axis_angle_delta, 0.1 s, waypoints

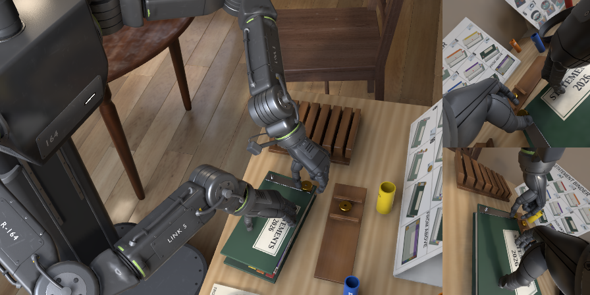R 492 63 51, 1 1 -100, 71 71 1, 65, tips 13 0 104, 17 78 105, 3 78 104, -11 78 102, -23 79 90. L 543 172 61, 0 0 -100, -99 14 0, 19, tips 21 -16 105, 12 -58 105, 6 -37 62, -8 -34 55, -18 -33 50. Base. Camera 778 -466 915, -39 57 -72, 88 46 -12

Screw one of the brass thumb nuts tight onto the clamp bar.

right position: 0.0 -0.1 -1.5; rotation: -0.85 0.50 -0.17 0.5; gripper: 6.4; thumb: 0.1 0.1 0.0; index: 0.0 0.0 0.0; middle: 0.0 0.0 0.1; ring: 0.0 0.0 0.0; little: 0.0 0.0 0.0
left position: -1.1 2.0 -0.1; rotation: 0.41 -0.22 0.88 0.6; gripper: 1.4; thumb: -0.8 -0.4 0.0; index: 0.0 0.0 0.0; middle: 0.0 0.0 -0.1; ring: 0.0 0.0 0.0; little: 0.1 0.0 -0.1
base: 0.1 0.0 0.0
